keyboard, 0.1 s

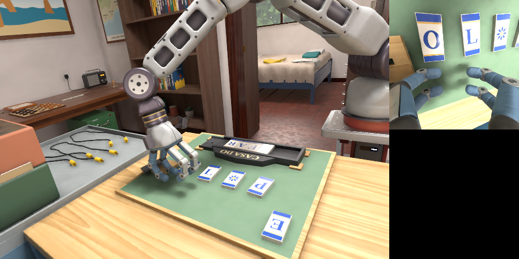R -83 335 541, 22 96 -19, 74 -29 -61, 42, tips 18 -29 131, 18 29 131, -18 29 130, -18 -29 131. Base. Camera 369, -4 36 93, 99 12 0

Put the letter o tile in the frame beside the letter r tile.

> f2
